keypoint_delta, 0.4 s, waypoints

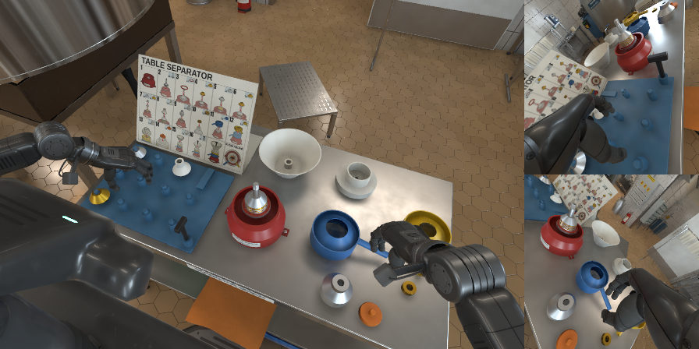R 258 615 254, 0 100 1, -13 -1 99, 26, tips 15 26 124, 24 67 125, 7 67 125, -10 41 66, -21 40 59. L -355 690 497, 0 100 0, -93 0 -38, 69, tips 14 -5 125, 24 -88 126, 6 -89 125, -10 -40 66, -21 -39 59. Base. Camera 810, 1 79 61, 100 -1 0

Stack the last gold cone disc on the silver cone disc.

R500500500501500496500500505t500500500i501501500m500500500r500500499l500500499 L358554524504499501495499499t500499500i500500500m500500500r500500500l500500500 B500500500
